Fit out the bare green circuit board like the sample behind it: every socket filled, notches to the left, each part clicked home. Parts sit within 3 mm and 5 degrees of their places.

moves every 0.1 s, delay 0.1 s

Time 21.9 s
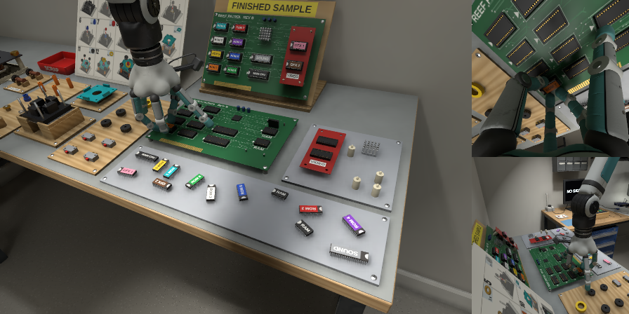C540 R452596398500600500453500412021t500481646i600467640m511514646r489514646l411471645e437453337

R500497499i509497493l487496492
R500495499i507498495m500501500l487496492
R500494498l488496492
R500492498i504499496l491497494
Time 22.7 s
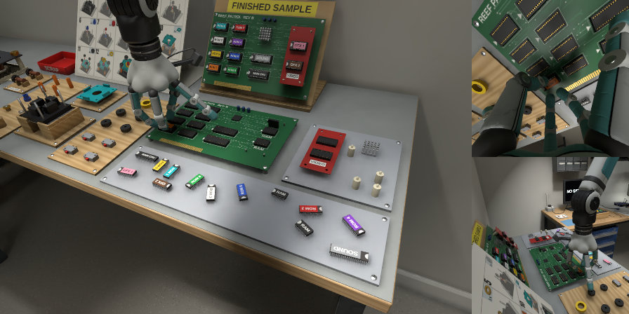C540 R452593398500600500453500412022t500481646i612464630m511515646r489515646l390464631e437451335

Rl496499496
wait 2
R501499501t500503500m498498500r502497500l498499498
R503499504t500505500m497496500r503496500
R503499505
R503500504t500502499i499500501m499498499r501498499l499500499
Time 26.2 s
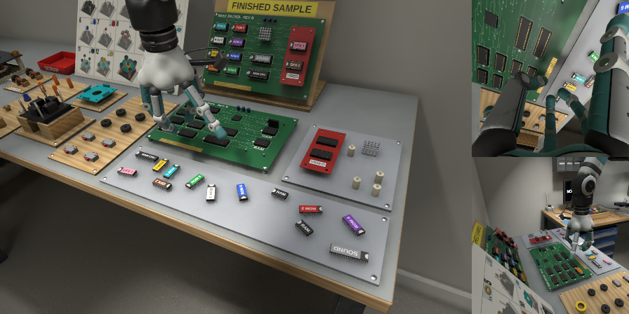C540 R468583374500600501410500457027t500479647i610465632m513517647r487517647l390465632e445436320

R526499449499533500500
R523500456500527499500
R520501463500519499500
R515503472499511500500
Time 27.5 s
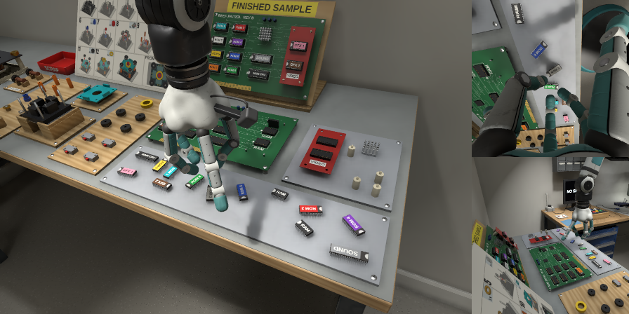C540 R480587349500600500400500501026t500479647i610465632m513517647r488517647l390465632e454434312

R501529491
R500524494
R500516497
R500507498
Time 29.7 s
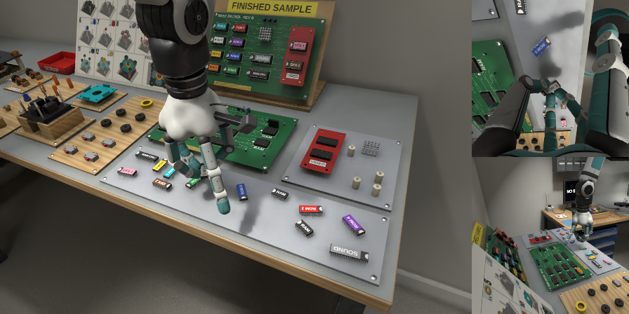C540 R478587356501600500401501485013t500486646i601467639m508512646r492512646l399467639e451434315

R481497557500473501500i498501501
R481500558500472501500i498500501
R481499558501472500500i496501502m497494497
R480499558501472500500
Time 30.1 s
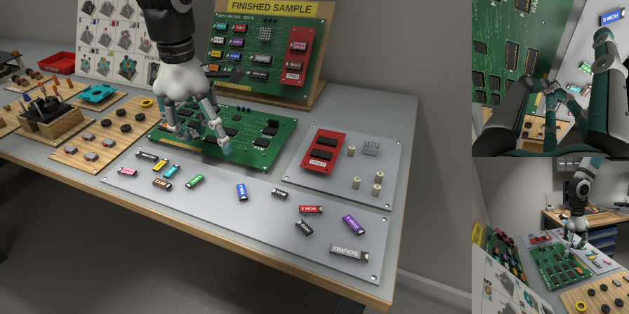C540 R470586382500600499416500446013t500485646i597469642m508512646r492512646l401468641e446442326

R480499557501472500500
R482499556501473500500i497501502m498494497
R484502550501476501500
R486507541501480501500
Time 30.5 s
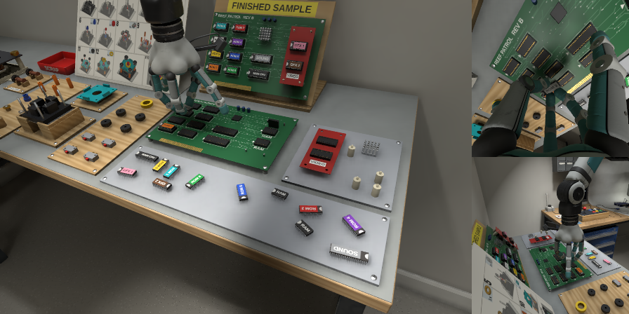C540 R464586404500600500441500419013t500485646i593470644m509512646r492512646l401468641e442450334

R490512527501487500500
R496516512501494500500t500509495i500500499
R499513502
R500506499
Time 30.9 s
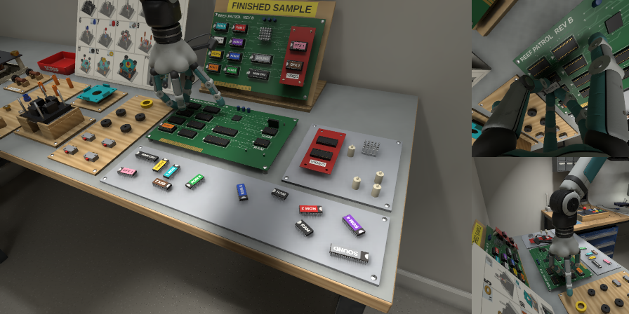C540 R460593414500600500455500411013t500485646i591470644m509512646r492512646l401468641e440462341

Ri498501501r502494497
hold
hold
hold
R501500498500501500500
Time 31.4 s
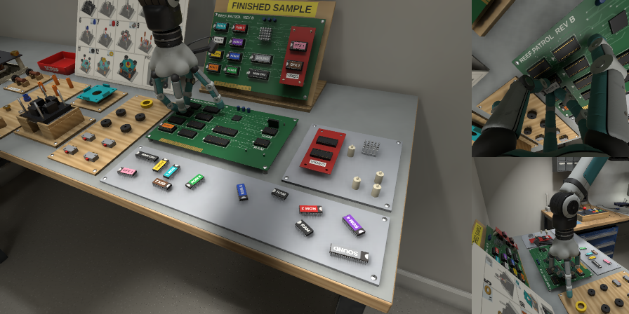C540 R460593415500600500455500411013t500485646i590471645m509512646r492512646l401468641e440462341

R501502498500502500500
R500503498
R500503498
R500502499
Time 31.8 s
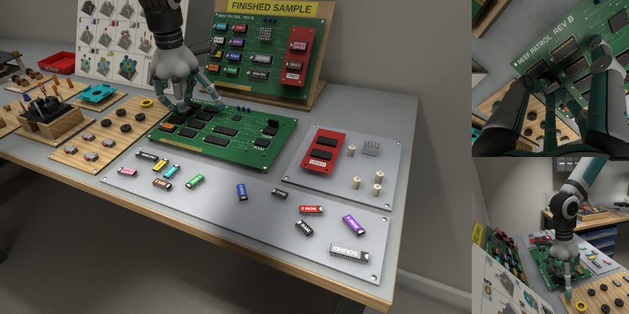C540 R461595414500600500453500412013t500485646i590471645m509512646r492512646l401468641e440463341

hold
R500499499
hold
hold
Rm498493497
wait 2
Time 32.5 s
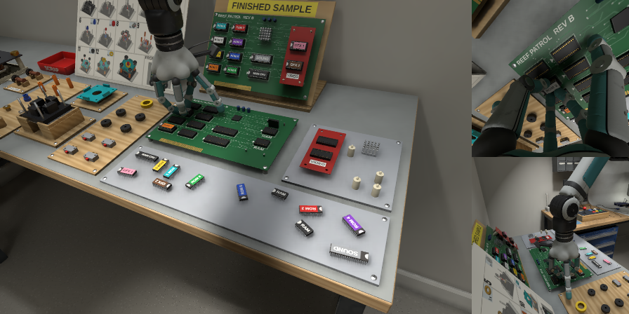C540 R461595414500600500453500412013t500485646i590471645m509512646r492512646l401468641e440464341

R500500499t500505498m499497499r501497499
Rt500501500m500500499r500499500l499500500
Rt500499500m500501500r500501500
Rm501501500r499501500
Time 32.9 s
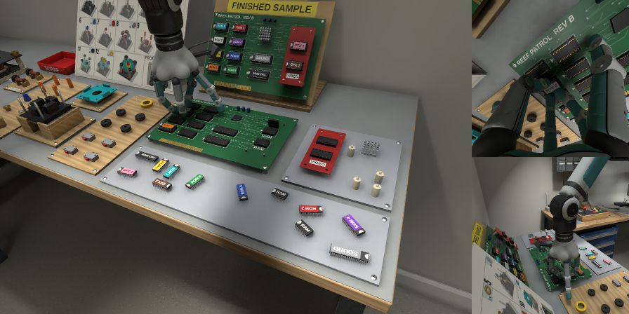C540 R461595414500600500453500412014t500484647i590471645m509512646r491512646l401468641e440464341

Rt500499499m501501500
R500500498r499501500l501500501
Rt500498499m502503500r498503500
Rr497503500l501500501
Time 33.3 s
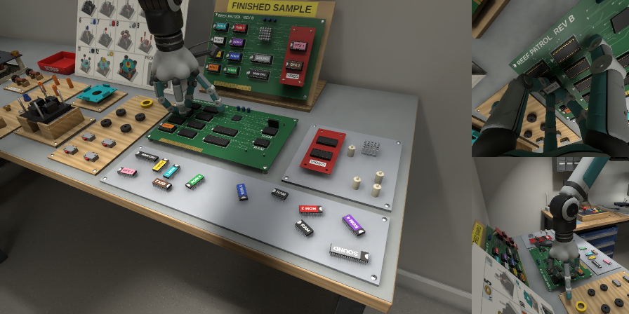C540 R461596414500600500453500412016t500483646i590471645m509513646r491513646l401468641e440464341

R500499499t500499500
R500496499i508497496r499501501l495498496
R500493499i515495491l491497493
R500491498i515495491m500500501l492498494
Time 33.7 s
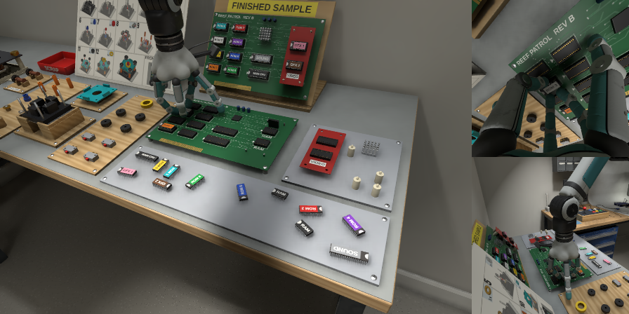C540 R461595414500600500453500412022t500481646i594470643m511516646r489516646l401468640e440463341

R500493498t500499500i512496491l488496490
Ri510497492l491497492
Ri504499496
hold
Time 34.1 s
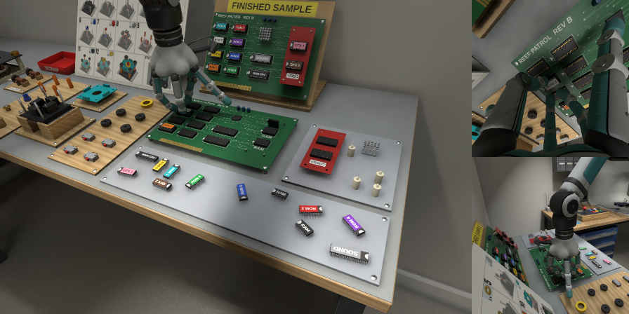C540 R461593414500600500453500412022t500481646i608465634m511516647r489515647l391465633e440462341

Ri504499496l496499496
Rl497499498
hold
Rl497499497
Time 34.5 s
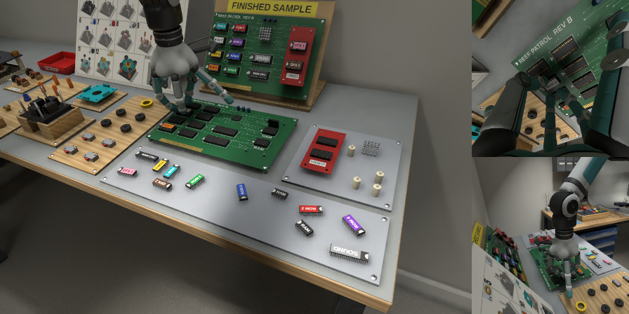C540 R461593414500600500453500412022t500481646i612464630m511516647r489515647l390464632e440462341

hold
R500498500t500503500m498496500r502497500
R502498502t500504500m497496500r503496500
R503499504t500504500
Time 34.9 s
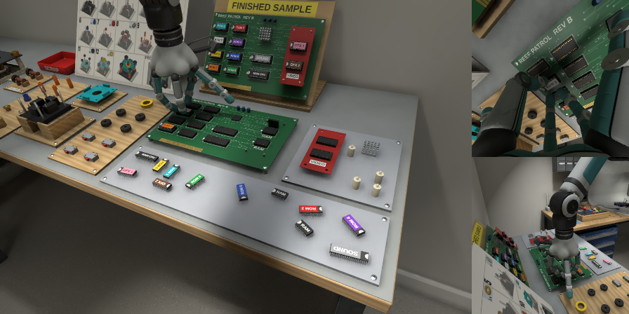C540 R461593415500600500453500412019t500482646i613464629m510514647r490514647l388464630e440463341

R503499505t500502499i499500501m498497498r501498499
R502499503t500502499i497501503r501498499l503501503
R501499501t500500501i500499500m500499500r501500500l499500499
R501501500t500501500i499500501m499499500r501499500l501500501
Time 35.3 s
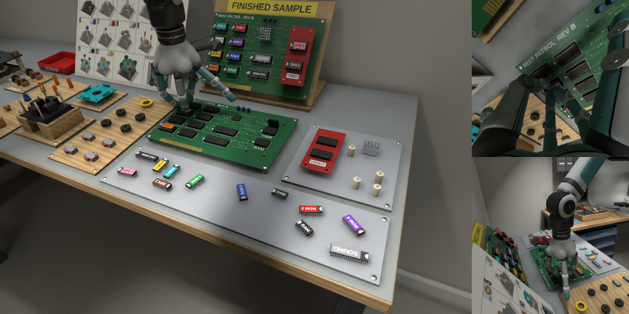C540 R462593417500600500453500412012t500485646i611464630m508511645r492511646l389464631e441464341

R500503499i497501502l502500501
R500505499t500501500i501500499m500501500r500500501l499499499
R500507499m501501501r499501501
R501510499m501502501
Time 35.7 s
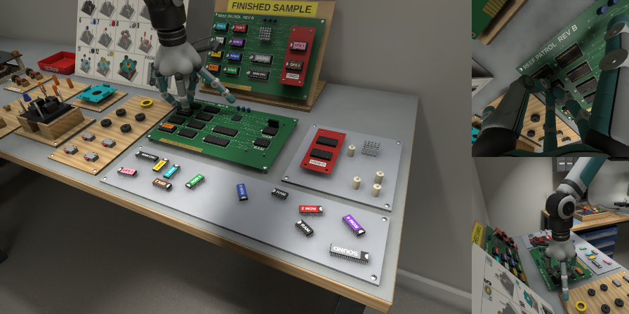C540 R462594417500600500453500412010t500486646i611464631m508510646r493511646l388463630e441466342

R501514499
R501514500
Rm501502502
R502514500m500502502r498501502
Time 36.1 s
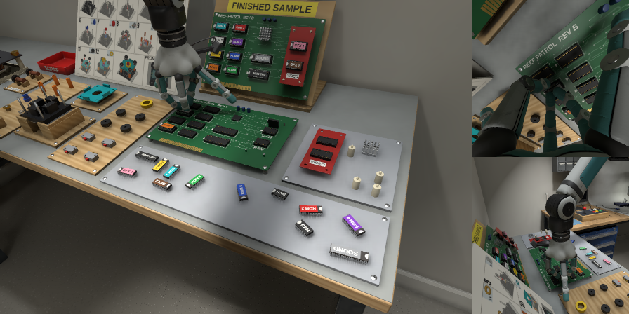C540 R462594417499600500453500412011t500486646i613463629m508510645r493511645l387463629e441467342

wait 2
Rm500502503r498501503
hold
Rm501503503r497501503
Rm501503503r497501503
R501509499t500496500m504507503r494505503
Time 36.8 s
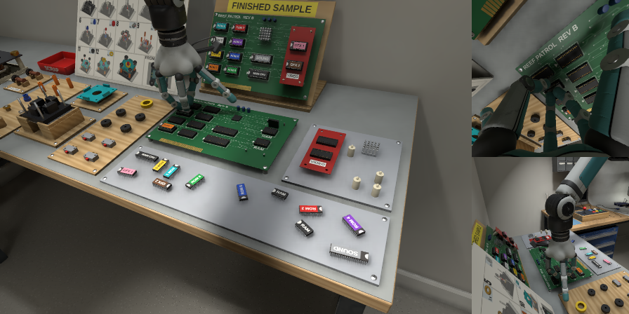C540 R462594417499600499453499412011t500486646i613463629m508510646r493511646l387463629e441467342

R501500499t500495500m505509503r493507503
R501486496501503499500m506510503r492508503
R501468489501508499500m506509503r492507503
R500464477501519500500m501501500r499501500
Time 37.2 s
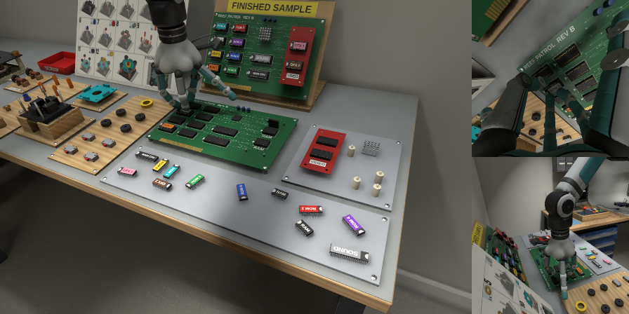C540 R463588416500600500449500414027t500481646i613463629m513519649r486518649l387463629e441460340

R500479461500534500500m499497498r503498498
R501493453500543500500m498496498
R502498451500545500500
R501499450500546500500
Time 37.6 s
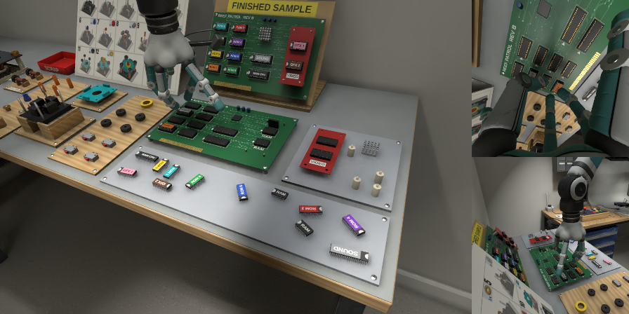C540 R462583400500600501414501449024t500481646i613464629m512517647r488516647l387463629e440449333

R501500450499546500500
R501499453499544500500
R501499456500540500500
R501500461500533500500
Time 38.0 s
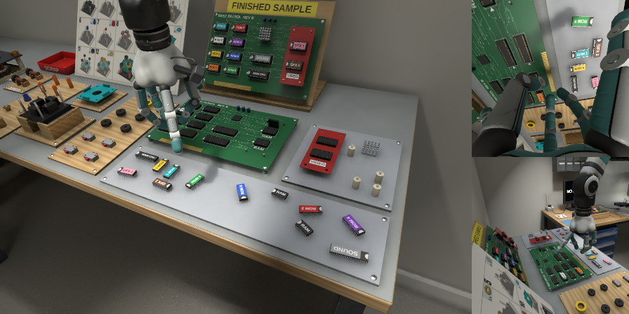C540 R462583377501600501402500521023t500481646i613464629m511516647r488516647l387463629e441436322

R501501466499526501500
R501502472499517501500
R501503478500508500500
R500503485
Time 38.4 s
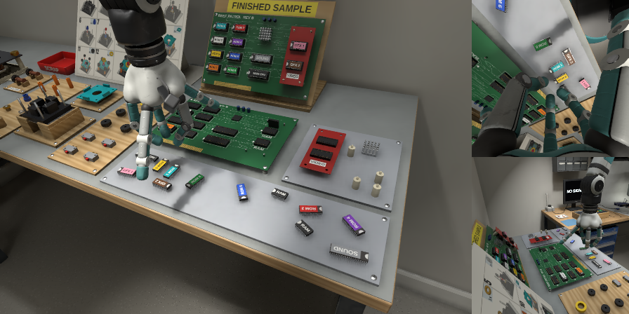C540 R462584365500600500412500547023t500481646i613464629m511516647r488516647l387463629e442433318

hold
hold
R500499499
hold
